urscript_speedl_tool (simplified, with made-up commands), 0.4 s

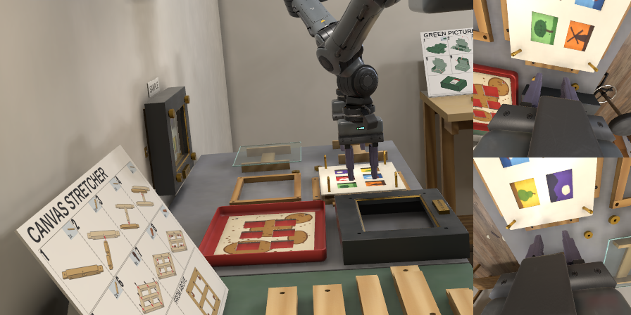R 268 396 1792, -1 100 0, -100 0 9, 40. L 242 397 1495, 0 100 0, 100 0 -9, 40. Base. Camera 1349, -2 22 98, 100 10 0

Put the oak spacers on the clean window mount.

right: speedl(in_tool([0.052, 0.077, -0.033, 0.00, 0.01, 0.00]), a=5)
right: rq_move(173)
left: speedl(in_tool([0.059, -0.158, -0.035, 0.00, 0.00, 0.00]), a=5)
left: rq_move(173)
set_base([0.000, 0.000, 0.000])
